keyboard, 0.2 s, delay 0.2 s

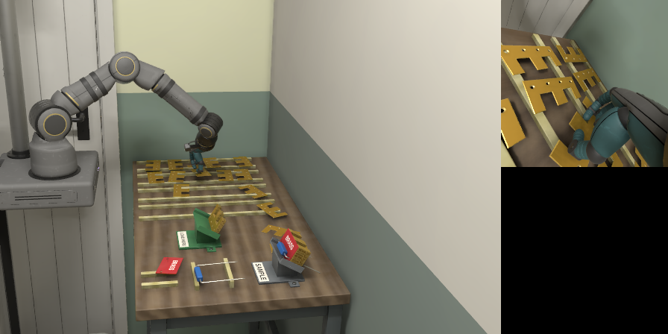R -155 741 1892, 4 100 0, -42 2 91, 10, tips 14 23 91, 15 54 91, 5 38 53. Base. Camera 1626, 1 36 93, 100 -3 0

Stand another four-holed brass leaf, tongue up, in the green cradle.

> d5 r7 s23 i1 e10 l3 x10
